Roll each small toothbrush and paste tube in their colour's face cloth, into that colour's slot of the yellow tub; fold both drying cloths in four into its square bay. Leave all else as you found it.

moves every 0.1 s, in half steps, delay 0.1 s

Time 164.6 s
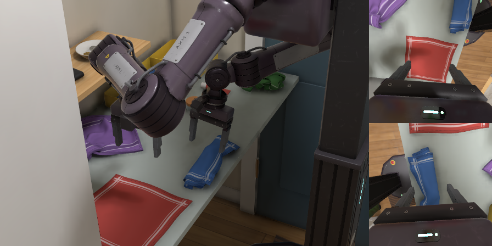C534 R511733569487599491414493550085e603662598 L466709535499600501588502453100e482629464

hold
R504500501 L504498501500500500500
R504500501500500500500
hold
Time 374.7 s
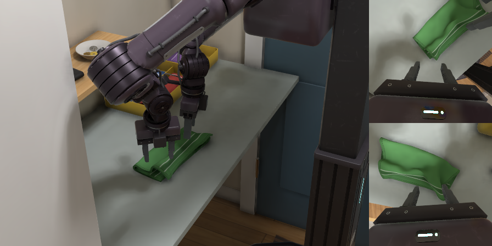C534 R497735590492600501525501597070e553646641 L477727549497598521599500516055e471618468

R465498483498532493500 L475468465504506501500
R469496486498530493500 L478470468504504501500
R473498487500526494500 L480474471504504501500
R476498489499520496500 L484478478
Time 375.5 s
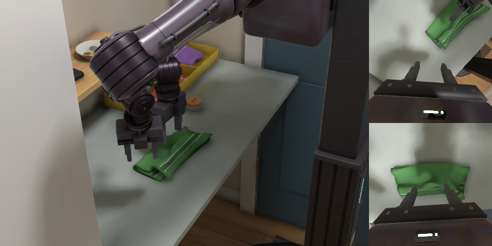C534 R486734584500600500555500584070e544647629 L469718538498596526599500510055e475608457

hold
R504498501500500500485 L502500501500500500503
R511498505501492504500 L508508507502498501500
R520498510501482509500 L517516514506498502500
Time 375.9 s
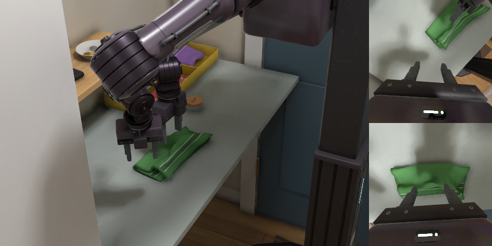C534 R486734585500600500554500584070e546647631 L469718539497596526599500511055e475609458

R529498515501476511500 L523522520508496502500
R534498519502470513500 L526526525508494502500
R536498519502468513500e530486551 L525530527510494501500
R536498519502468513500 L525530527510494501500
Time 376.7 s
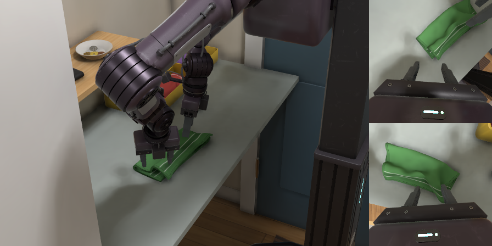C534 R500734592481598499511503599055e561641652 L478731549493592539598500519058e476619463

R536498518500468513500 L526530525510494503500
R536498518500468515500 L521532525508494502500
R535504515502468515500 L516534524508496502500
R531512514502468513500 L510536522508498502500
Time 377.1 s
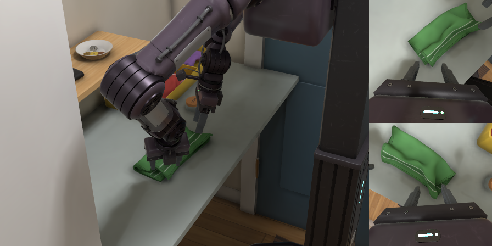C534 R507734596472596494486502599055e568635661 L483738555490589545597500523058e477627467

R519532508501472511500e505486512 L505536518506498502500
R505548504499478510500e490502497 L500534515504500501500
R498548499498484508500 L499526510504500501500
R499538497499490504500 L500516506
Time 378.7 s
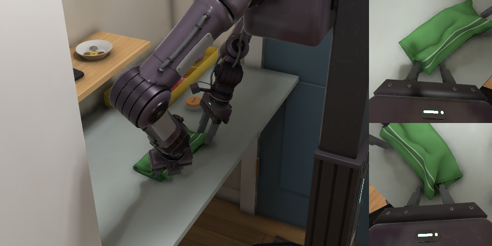C534 R510746597465593487464500593042e567635660 L483748559488587549597500524046e479633473

R503500499500500500496 L500498500500500500496
hold
R503498499500500500496 L503500499500500500496
hold
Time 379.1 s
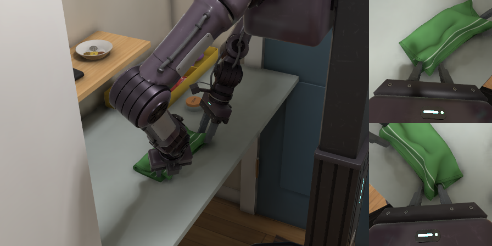C534 R510746597465593487464500593034e567636660 L483748559488587549597500524038e479633473

R502498501499500502496 L502500501500500500496
hold
R502500501500500500496 L502498501500500500496
hold
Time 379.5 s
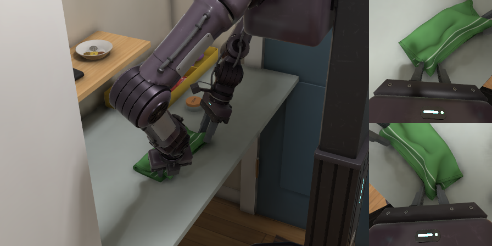C534 R510746597465593487464500593026e567635661 L483748559488587549597500524030e479633473

R502500501500500500496 L501498498499500502496
hold
R503498499500500500496 L503500499500500500496
hold
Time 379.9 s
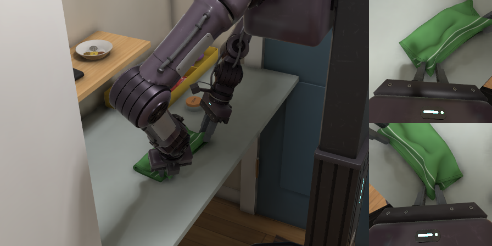C534 R510746597465593487464500593018e567635661 L483748559488587548597500524022e479633473

R502500501500500500496 L502498501500500500496
R502500501
R503498499502500501496 L502498501500500500496
hold
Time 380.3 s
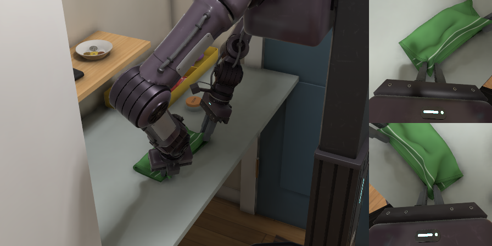C534 R510746597465593487464500593011e567636660 L483748559488587548597500524014e479633473

R502500501500500500497 L502498501502500501496
hold
R502500501500500500497 L501500498500500500497
hold
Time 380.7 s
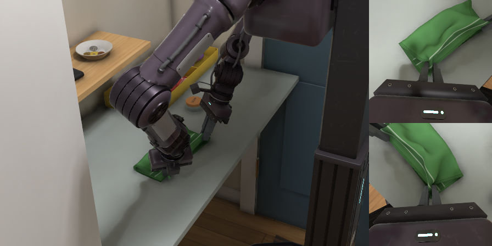C534 R510746597465593487464500593005e567636660 L483748559488586549597500524006e479633473

R502498501 L500500500500500500497
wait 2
R502500501500500500506
hold
L501498498499500502506
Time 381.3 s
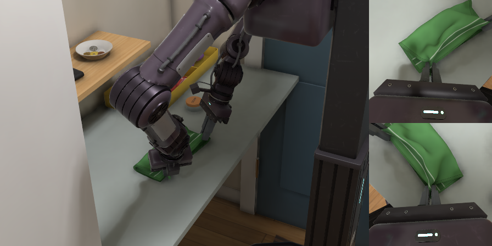C534 R510746597465593487464500593005e567636660 L483748560489586549597499524005e479633473

hold
hold
hold
hold
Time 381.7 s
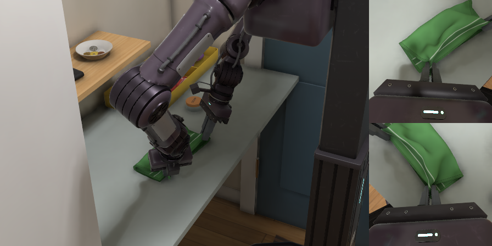C534 R510746597465593487464500593005e567636660 L483748559488586549597500524005e479633473

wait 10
R499488502501504498500 L500488500496500499500
R497478503502508494500 L497476501494502498500
R494468505502512492500 L494468505492502500500
R494462506503514490500 L494462506492504500500
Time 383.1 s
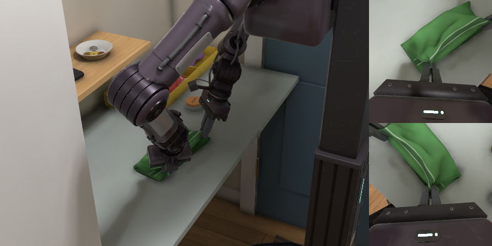C534 R509742598468594489469500595005e567635661 L482743560489588546597500523005e477631472

R491462508502512492500 L491458508492504498500e480476502
R486464510502510494500 L489460507492502498500
R481466513502508494500e486488504 L484464510492502500500
R481468515e486486504 L481466515
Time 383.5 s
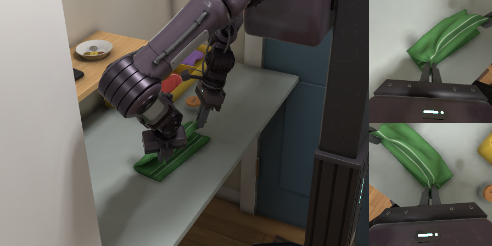C534 R506734600472596493477500597005e566633662 L479735562491591541598500521005e474626472

R478470516502502501500e490486505 L478466518498500499500
R478474518 L478468518498500499500
R475474520499500502500 L475472520
R473476521499500504500 L473474521
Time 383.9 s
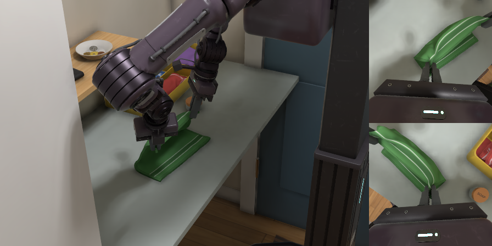C534 R500728604471596494477500597005e565630664 L474728566492591540598500521005e472624473

R472484523499500504500 L472480523502500501500
R469492526499502504500 L470488524504500501500
R470504524498502506500 L468500524506502502500
R472512523500500508500 L468510524508500502500
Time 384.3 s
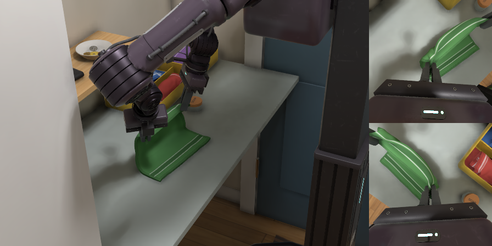C534 R493726609468594493478500598005e564628665 L466726571491590542598500520005e470624476

R475518521500500508500 L472518523508500502500
R475522520500500508500 L475522521508500502500
R478522516498500508500 L476522518508500502500
R481520515498500506500e489502496 L479518514508500502500
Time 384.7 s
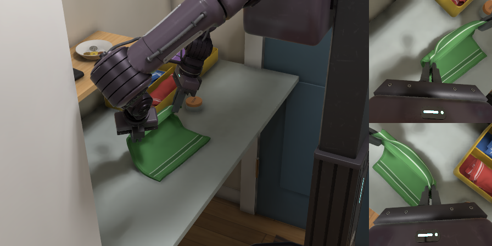C534 R487731613463592492477500597005e564630664 L460731576490588547598500521005e470627480

R486514512499500504500 L483514514506500502500
R489508509499500504500 L489510509504500501500e495504515
R496504505 L495504503
hold
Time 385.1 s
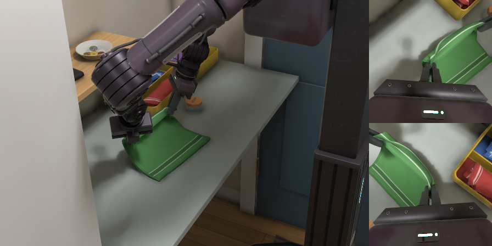C534 R484734616460591491477500597005e563630663 L457733578490586550598500521005e470628482

hold
hold
hold
R508502496501502496500 L508502496496502501500
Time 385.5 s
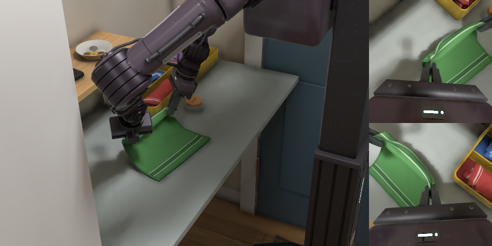C534 R484733616460591491477500597005e563630663 L457733578490586550598500521005e470628482

R516506490502504492500 L515506492490502499500
R523512486504504489500 L521512488484502497500
R528514485504504487500 L526514485482504497500
R528514484502504486500 L526514483480504496500
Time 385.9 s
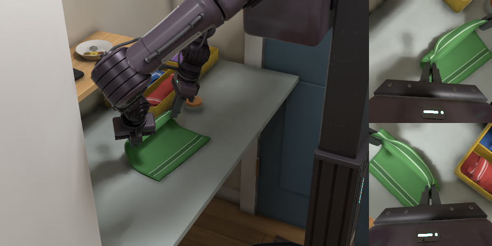C534 R488736613467594493480500598005e561632661 L461736576492591542598500519005e469629485

R528514484502504486500 L526514483480504496500
R528514484502504486500 L524516482482502499500
R528512484504504487500 L526514483482502499500
R529512482504504489500 L527514481482502497500
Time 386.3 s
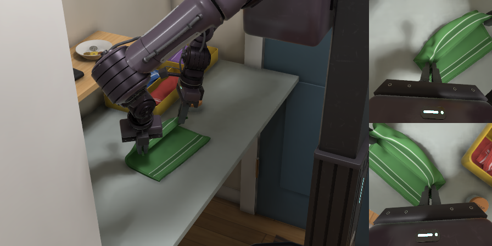C534 R494739609477597496482500598005e559635658 L467739572495596528599500517005e469630489

R529514482502504488500 L525512480484502497500
R528514484502502488500 L525512480486502498500
R526512483503502490500e486506485 L525512480488502498500
R526512483502502492500 L525512480488502498500
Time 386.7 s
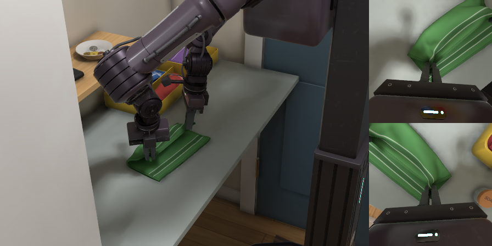C534 R500742605485599498484500599005e557637655 L472742569498598518599500515005e470632492

R527512481502500492500 L525512480488500498500
R529512482502500492500 L525512480490500499500
R526510483502500492500 L525510480490500499500
R524510482500500492500 L522510482490500499500
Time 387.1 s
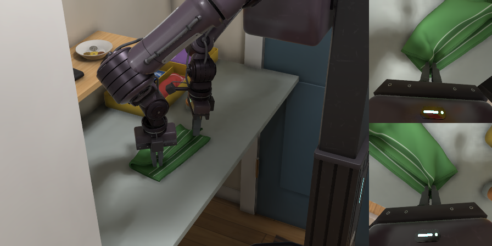C534 R505745601491600499484500599005e557639652 L477745565499599511599499515005e471634494

R521510486500500494500 L518508483492500500500e500502515
R518508489501502496500 L514506488494500500500
R513504491501502496500 L511504493496500501500
R508502496 L508502494
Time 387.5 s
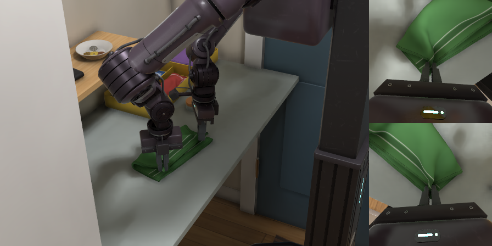C534 R509747598495600499485500599005e556641650 L480747562499600506599500516005e471634496

hold
hold
R507500498 L501500496498502499500
R510500495502502501500
R513502493502504501500 L503500497
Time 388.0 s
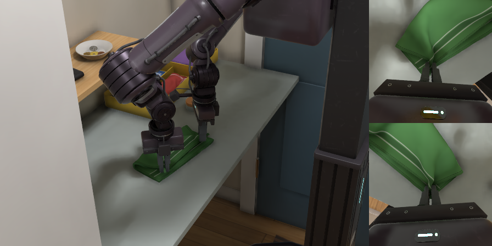C534 R509747598495600499485500599005e557641650 L481747561500600505599499515005e471635496

R513502493 L504500495499502502500
R513502493501502498500 L504500495
R513502493501504498500 L504500495500502500500
hold
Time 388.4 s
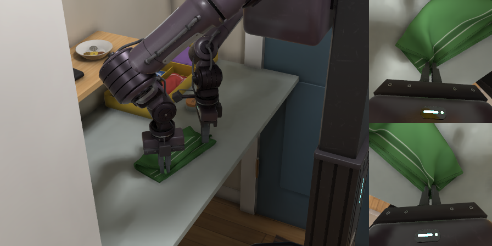C534 R511747596495600500487500599005e557642649 L481747561499600505599500514005e471635496

hold
hold
R504500501500500500540 L501500498500500500540
R504500501500500500540 L501500498500500500540
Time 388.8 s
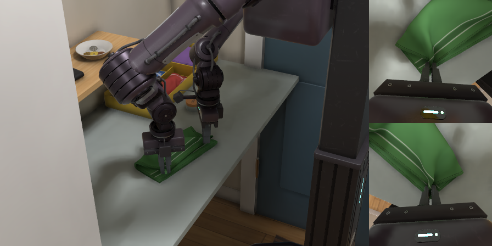C534 R512747596495600500488500599005e558642649 L482748561500600505599499514005e471635495

R504500501500500500540 L501498498499500502540
R502500501500500500540 L501498498499500502540
R501498498500500500540 L504498501500500500540
R501498498500500500526 L503498503500500500537
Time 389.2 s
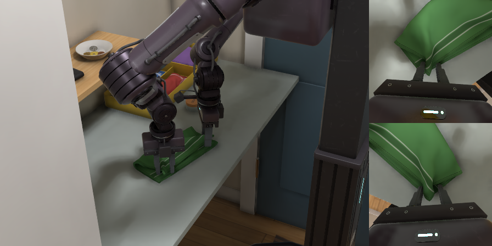C534 R512748596495600500488500599053e558642649 L481748560499600505599500514043e471635495

hold
hold
hold
hold
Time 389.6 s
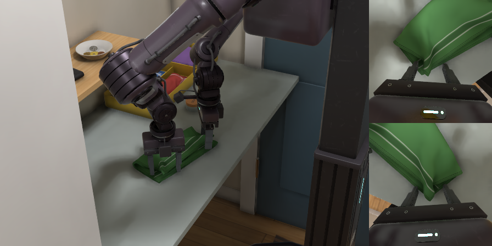C534 R512748596495600500488500599065e558642649 L481747561499600505599500514065e471635495

hold
hold
hold
L501500498
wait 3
R504474501500500500505 L503484499
R504450501500502500500e499486518 L503466497
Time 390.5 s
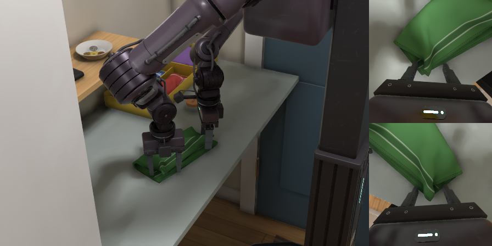C534 R512747596495600500488500599065e558642650 L481747560499600505599500514065e471634495

R493444496500512500500e493488510 L501454496
R482450490501522498500 L500448492502500501500
R471466485501530498500 L495448484504502501500
R465486483499534497500 L487454475506502500500
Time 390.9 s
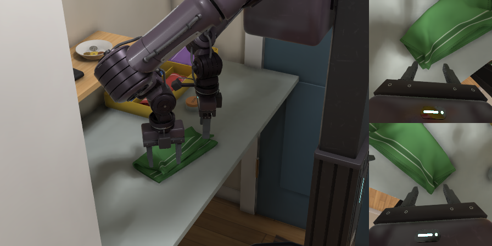C534 R509735595495600500500500600065e556641650 L481737559499600506599500514065e469629489

R464496481499536497500 L483462467508502500500
R464498481501536498500 L480466462510502501500
R464498482501534498500 L478468462510502501500
R463498484499534497500 L478468462510502501500
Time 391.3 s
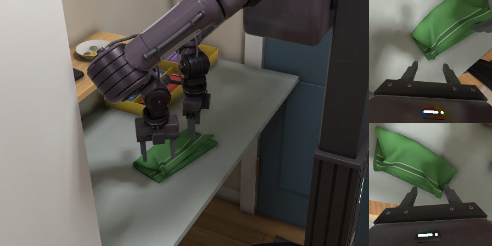C534 R501735590497600501527500596070e551644642 L477729552499599513599500512065e469622475

R463498484499536497500 L478468462512502502500
R465498483500536500500 L478466464512502502500
R467498484500532500500 L481470467510502501500
R471498487498528499500e473498473 L484474470508500500500
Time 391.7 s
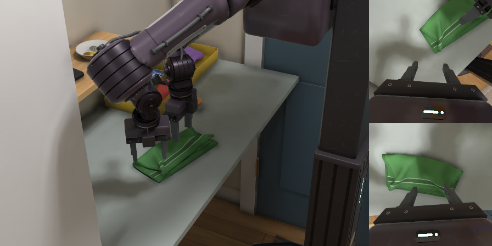C534 R492735587499600501552500586070e547646635 L471722543498598521599500511065e473613462

R478496491498522499500 L488478477506500500500
R485496495500516500500 L492484485506502502500
R494498498 L496492492
R501500498500502500500 L503498497500500500500
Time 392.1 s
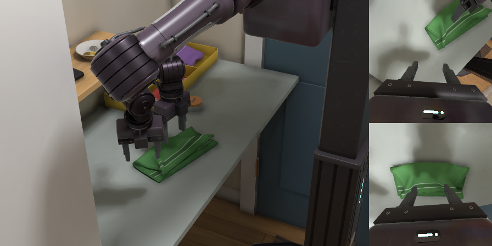C534 R487734585500600500564500577070e543646631 L468718538497596526600500510065e476609457

hold
L502498501
R504500501
R506510500500502500500
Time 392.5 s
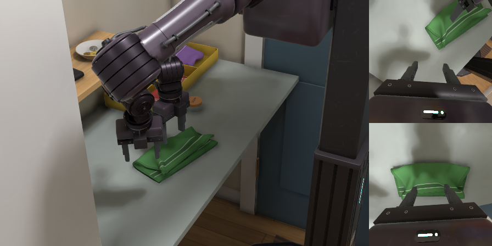C534 R487734585500600500565500576070e543646631 L469718538498597526600500510065e476609457

R508524496
R511536493500504500500
R513544491499506502500
R513544491499506502500
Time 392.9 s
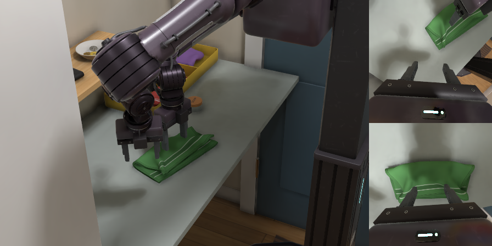C534 R489742583500600500567500574070e545648629 L469718538498597526600500510065e476609457

R511538493500506500500
R508528494
R506520495499502502500
R505510497
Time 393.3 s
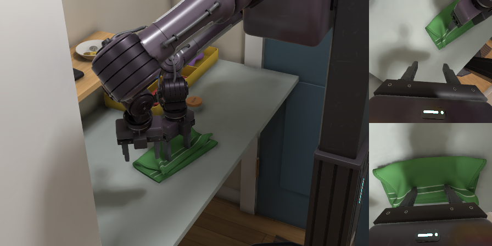C534 R490749582500600500569500572070e545649626 L469718538498597526600500510065e476609457

hold
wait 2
R506504500500500500496
hold
hold
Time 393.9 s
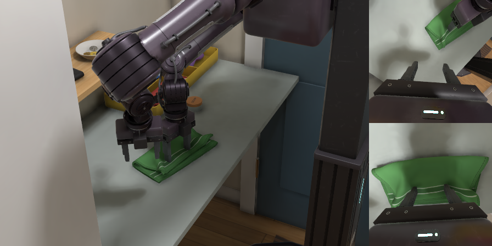C534 R490749582499600501569500572070e546649626 L469718538498597526600500510065e476609457

hold
hold
R506504500501500498496
hold
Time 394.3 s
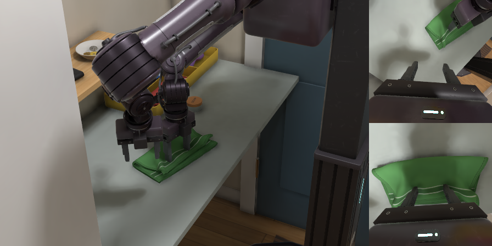C534 R490749582499600501569500572062e545649626 L469718538498597526600500510065e476609457

R504504501500500500496
hold
R506504502498500499496
hold
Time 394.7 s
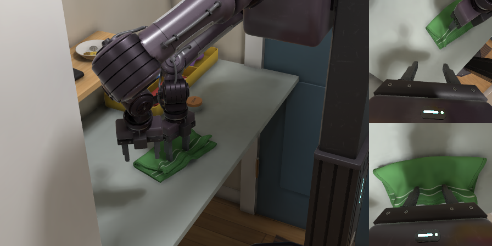C534 R490749581500600501570500572055e546649626 L469718538497597526600500510065e476609457

R506504502500500500496
hold
R506504502500500500496
hold
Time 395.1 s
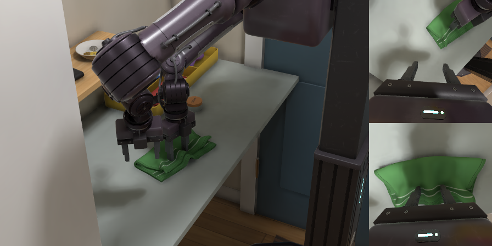C534 R490749581499600500570500572047e546649626 L469718538498597526600500510065e476609457

R506504502501500498496
hold
R504504501500500500496
hold
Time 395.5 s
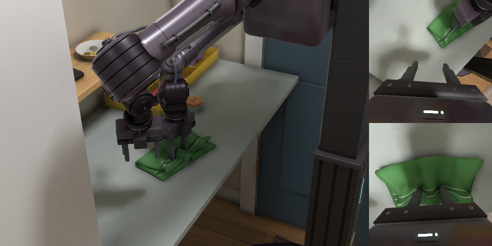C534 R490749581500600500570500572040e546649626 L469718538498597526600500510065e476609457

R505504504500500500496
hold
R505504504500500500496
hold
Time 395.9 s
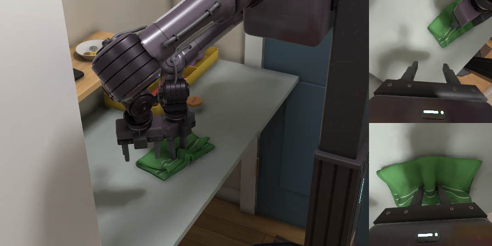C534 R490749581500600500570500572032e546649626 L469718538498597526600500510065e476609457

R504504501500500500496
hold
R504504501500500500496
hold
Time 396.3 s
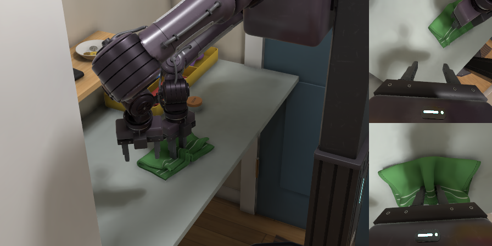C534 R490749581499600500570500572025e546649626 L469718538497597526600500510065e476609457

R505504504501500498496
hold
R503504503500500500496
hold
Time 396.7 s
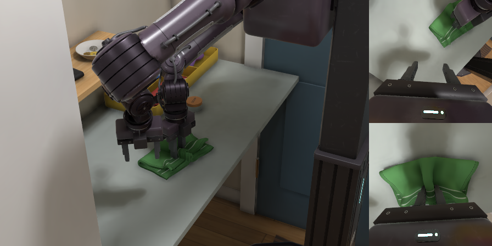C534 R490749581500600500570500572018e546649626 L469718538498597526600500510065e476609457

R505504504500500500496
hold
R506504502500500500496
hold
